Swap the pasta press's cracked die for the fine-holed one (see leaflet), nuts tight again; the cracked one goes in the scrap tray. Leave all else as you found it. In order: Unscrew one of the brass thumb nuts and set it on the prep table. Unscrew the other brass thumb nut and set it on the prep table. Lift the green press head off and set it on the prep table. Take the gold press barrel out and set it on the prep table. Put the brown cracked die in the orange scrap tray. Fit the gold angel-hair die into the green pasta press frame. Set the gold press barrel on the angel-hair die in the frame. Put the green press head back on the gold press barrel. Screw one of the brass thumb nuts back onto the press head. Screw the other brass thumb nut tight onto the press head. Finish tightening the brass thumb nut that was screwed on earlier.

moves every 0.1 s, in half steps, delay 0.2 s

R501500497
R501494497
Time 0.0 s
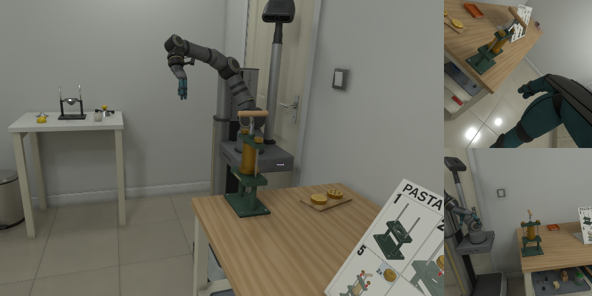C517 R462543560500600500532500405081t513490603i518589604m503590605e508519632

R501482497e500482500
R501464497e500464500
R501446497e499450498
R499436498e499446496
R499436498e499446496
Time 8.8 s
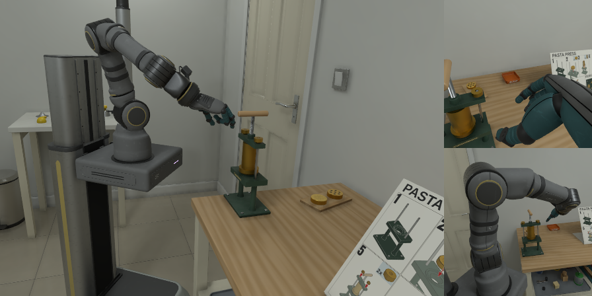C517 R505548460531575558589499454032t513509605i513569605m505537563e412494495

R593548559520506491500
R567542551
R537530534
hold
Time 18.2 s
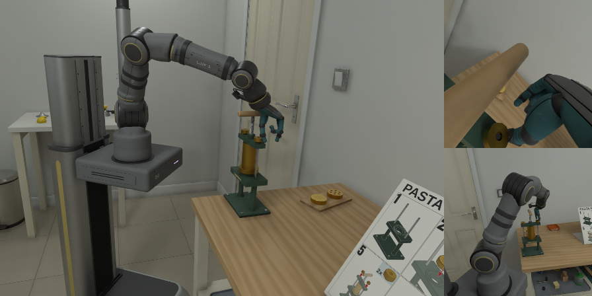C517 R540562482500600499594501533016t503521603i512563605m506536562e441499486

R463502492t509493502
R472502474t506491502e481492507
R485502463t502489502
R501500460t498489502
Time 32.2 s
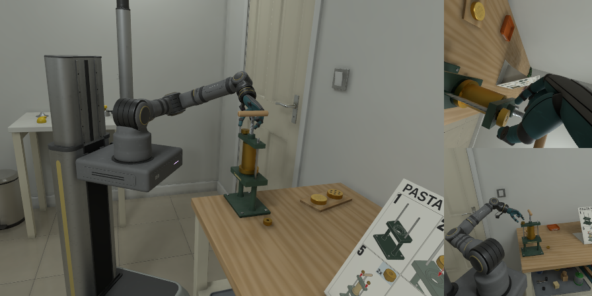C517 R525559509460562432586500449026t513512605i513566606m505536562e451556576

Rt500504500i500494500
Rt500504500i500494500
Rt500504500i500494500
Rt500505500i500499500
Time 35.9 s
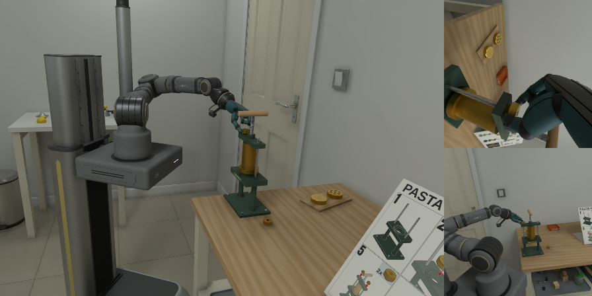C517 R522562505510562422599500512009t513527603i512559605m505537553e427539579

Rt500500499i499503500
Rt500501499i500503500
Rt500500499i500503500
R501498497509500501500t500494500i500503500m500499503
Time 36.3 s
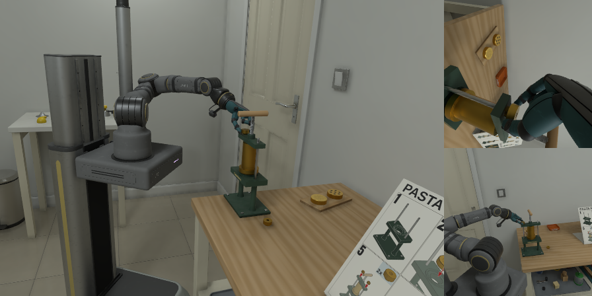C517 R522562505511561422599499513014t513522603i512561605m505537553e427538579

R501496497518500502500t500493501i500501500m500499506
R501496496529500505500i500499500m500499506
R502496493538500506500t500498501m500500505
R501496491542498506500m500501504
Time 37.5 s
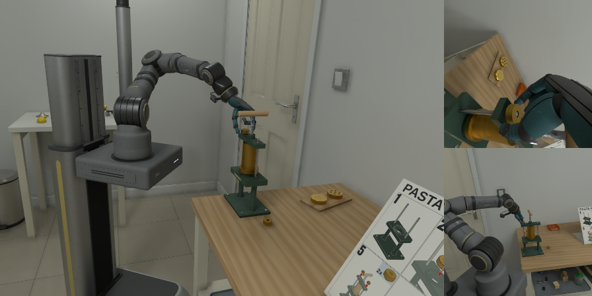C517 R522562504505592462599500514021t513516604i512563605m505536562e436514567

R501498491544498506500
R501498491538498506500
R502498493529498505500
R501498496518500502500
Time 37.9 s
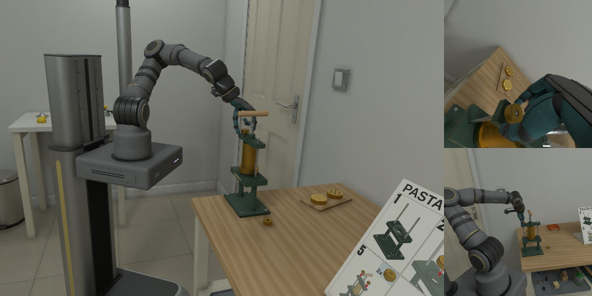C517 R522563504502599487599500516021t513516604i512563605m505536562e440505557

hold
R499498498504500501500
hold
hold
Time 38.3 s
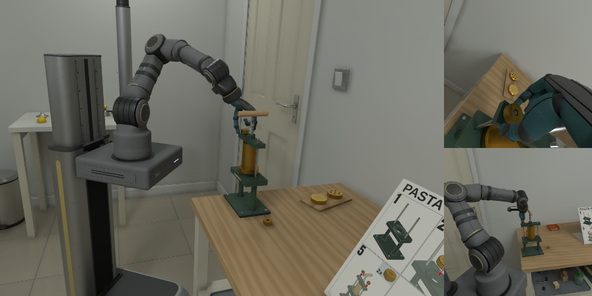C517 R523562504500600499599500516021t513516604i512563605m505536562e442502551

hold
hold
R501500497
hold
hold
R501500497
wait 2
R514500493
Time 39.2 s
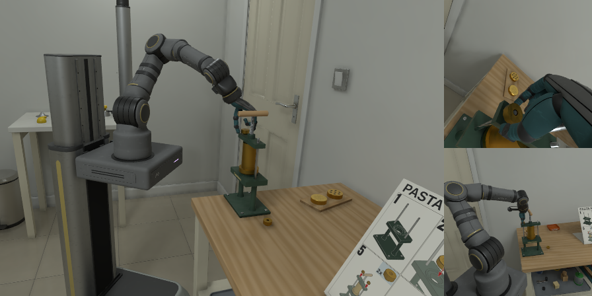C517 R523562504500600500599500516021t513516604i512563605m505536562e443501551

R526500489
R535500486
R537500485
R539500491t499505500
R540500501t500508500
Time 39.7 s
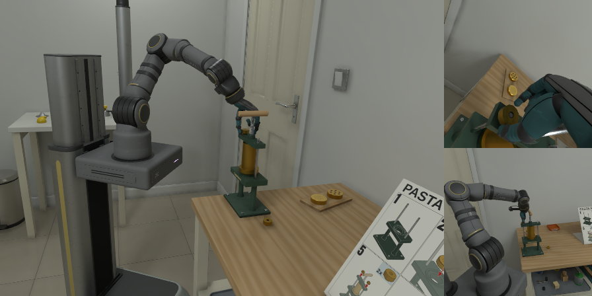C517 R526562502500600500599500516026t513511605i512563605m505536562e446501548

R535500515t501511500
R525500529t504511499
R506500536t506509499e489512523
R491500539
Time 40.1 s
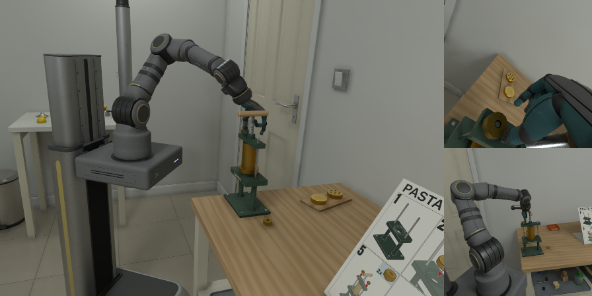C517 R532562502500600500599500516022t508514605i512563605m505536562e449501547

R475500532t507501500
R466500518t506497501
R463500498t504494502
R467500480t501492502
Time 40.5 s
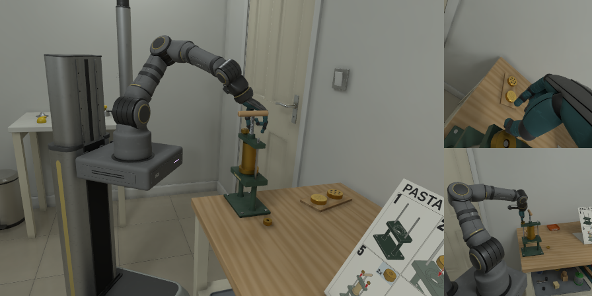C517 R531562508500600500599500516012t514525603i512563605m505536562e445503551

R482500466t499492501
R494500458t496492501
R509500459t493493500
R523498464t491495500
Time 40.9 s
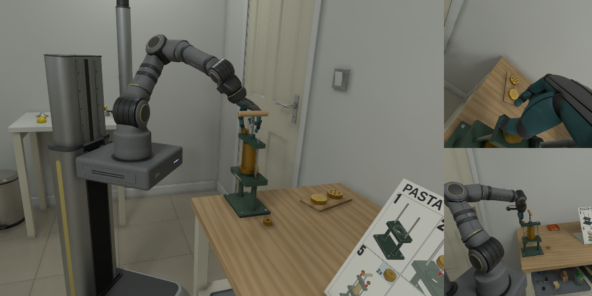C517 R526562507500600500599500516017t520520604i512563605m505536562e443502550

R535498479t490501500
R539498497t489508500
R535500515t493512499
R524500527t497514499
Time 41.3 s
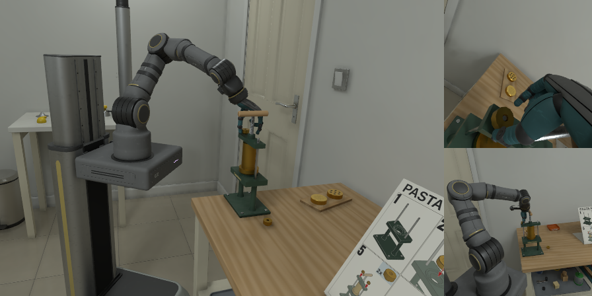C517 R528562502500600500599500516032t515505605i512563605m505536562e447501547

R509498537t503513499
R493498541t507510500
R478500533t510506501e474506528
R467500520t511499502
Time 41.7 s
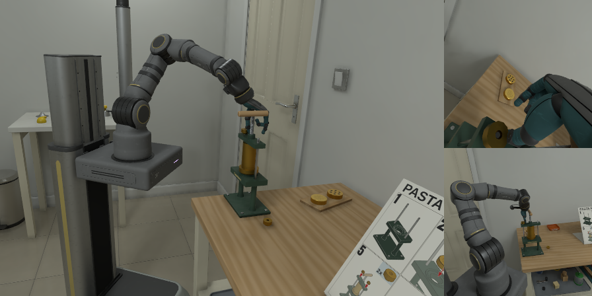C517 R532562504500600500599500516020t502517603i512563605m505536562e448501547

R463502498t510494502
R467502480t507490502
R479502465t502488502
R492502458t498487502
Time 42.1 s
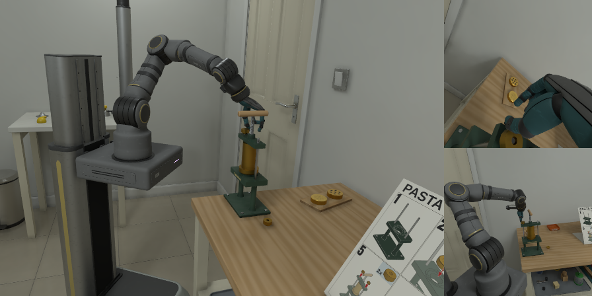C517 R528562509500600500599500516009t515528603i512563605m505536562e444502551

R509500459t494488501
R524500466t490492500
R535500479t488498500
R539500497t490505500
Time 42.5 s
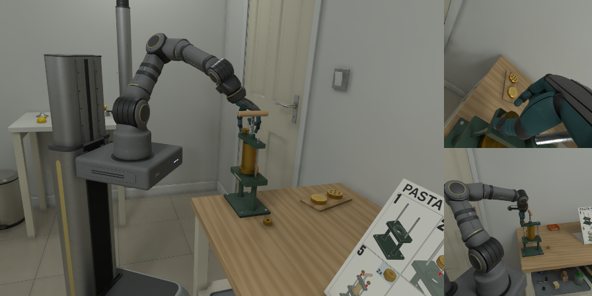C517 R526562504500600500599500516024t524512605i512563605m505536562e444501548

R534500513t492511500
R524498527t497515500
R509498537t502515500
R493498541t507513500
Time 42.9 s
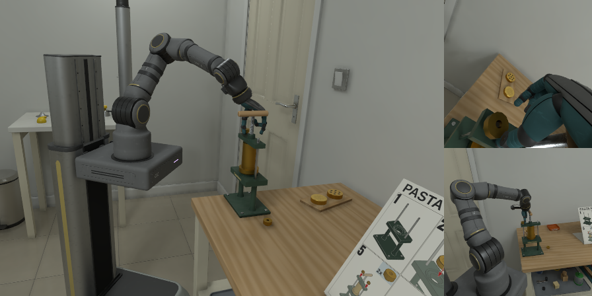C517 R531562502500600500599500516032t507505604i512563605m505536562e448501546

R478500533t511509500
R467502520t512502501
R464502500t511495501
R466502480t507490502
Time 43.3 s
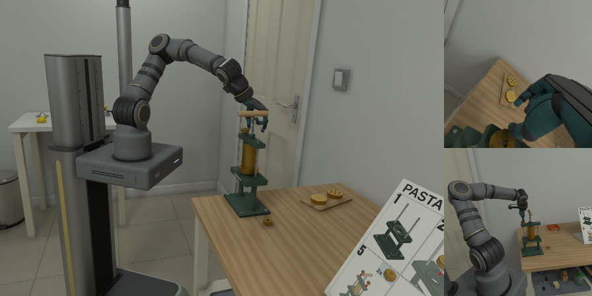C517 R531561507500600500599500517011t506526602i512563605m505536562e446501548

R477502466t503487502
R492502458t498486502e514494485
R509500459t495487502
R523500464t493490501
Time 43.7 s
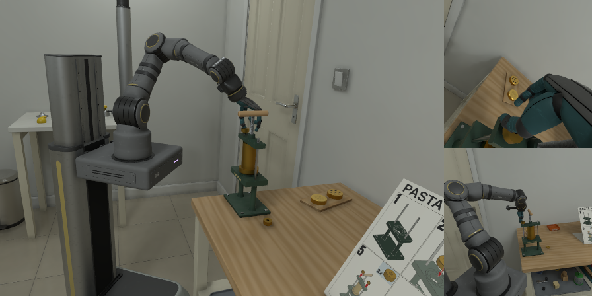C517 R526561507500600500599500516012t521524603i512563605m505536562e442500549

R535500479t491497501
R539500497t490504500
R534500513t489512500
R526500527t492518500
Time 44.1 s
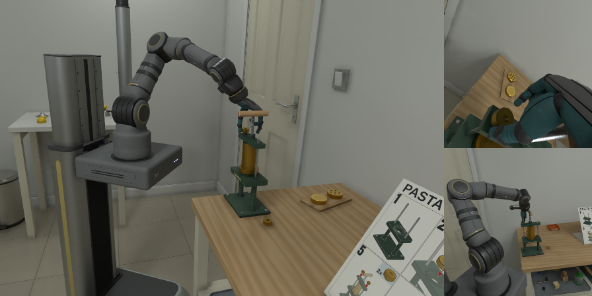C517 R528561502500600500599500516034t521503604i512563605m505536562e446500546

R513500536t498520499
R496500542t505518499
R478500535t511513500
R467500522t513504501
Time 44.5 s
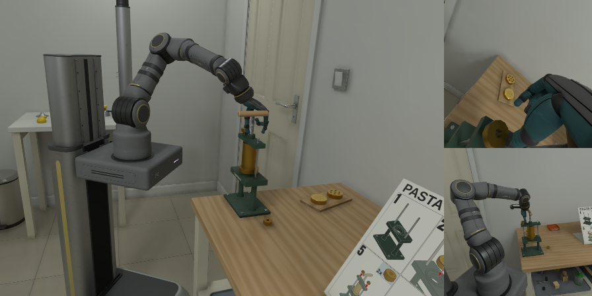C517 R532561504500600500599500516025t501512603i512563605m505536562e448501546

R464502500t512497502
R467502480t509491503
R477502466t505488503
R492502458t499485503
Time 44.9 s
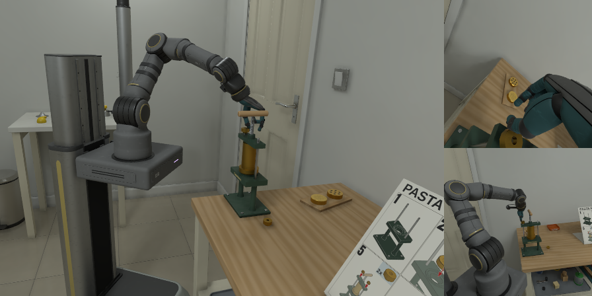C517 R529561509500600500599500516007t513530602i512563605m505536562e443500549

R507502459t494485502
R523502464t490488501
R534500475t487494500
R539500497t488504500e527508493
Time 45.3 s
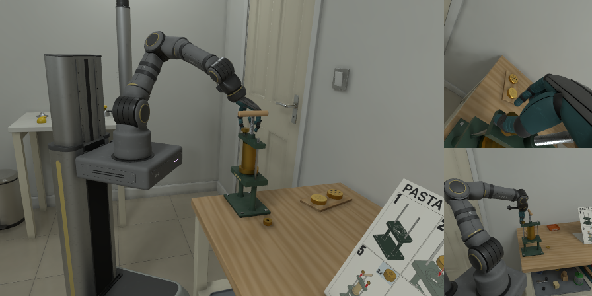C517 R526561505500600501599500516021t526516604i512563605m505536562e443499547

R534500518t493509500
R523500528t498510500
R506498536t503509500
R492500537t506506500
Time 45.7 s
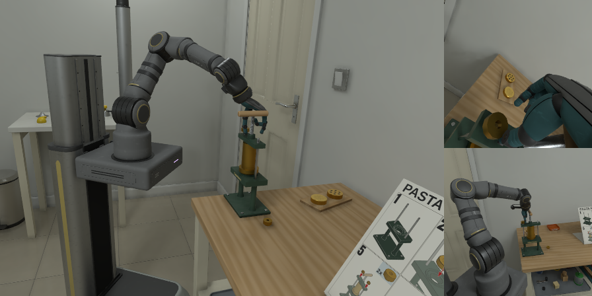C517 R531561502500600500599500516029t507508604i512563605m505536562e447500545

R477500531t509502500
R465500516t508497501
R465500496t506494501
R469500477t502493501
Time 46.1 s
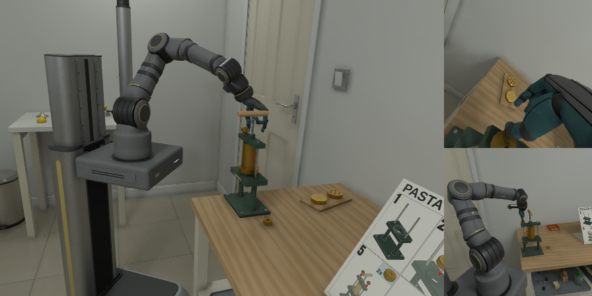C517 R531561508500600500599500516014t510523603i512563605m505536562e445500548

R480500462t500494501
R489500457t498496500
R486500471t496498500
R480500490t496501500
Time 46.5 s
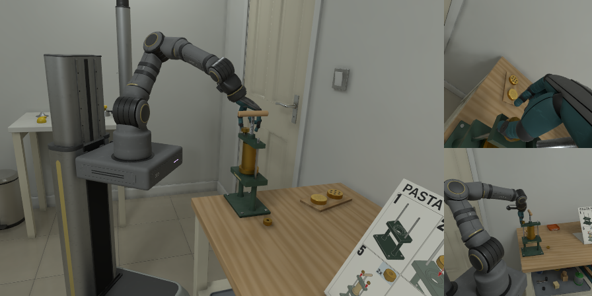C517 R526561506500600500599500516021t517515605i512563605m505536562e442499548

R480500503t497503500
hold
Rt499502500
hold
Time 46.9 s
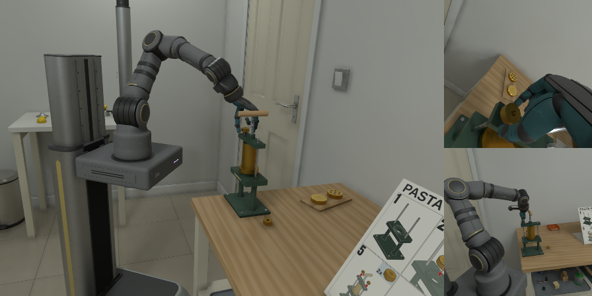C517 R523561503500600500599500516023t513514605i512563605m505536562e441499547

Rt500501500
hold
R502498499t500505500i500495500
R500496500500498500500
R500494500t500505500i500495500
R500494500500500500500t500505500i500495500
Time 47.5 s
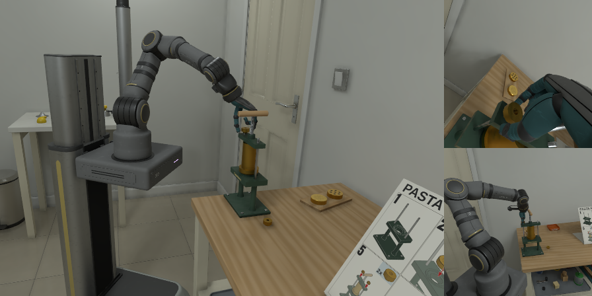C517 R523561504500600500599500516019t513517605i512562605m505536562e440499548

Rt500501500i500498500
Rt500507498i501493498m500500499
Rt501513496i502487496m500500497
Rt502516495i503484495
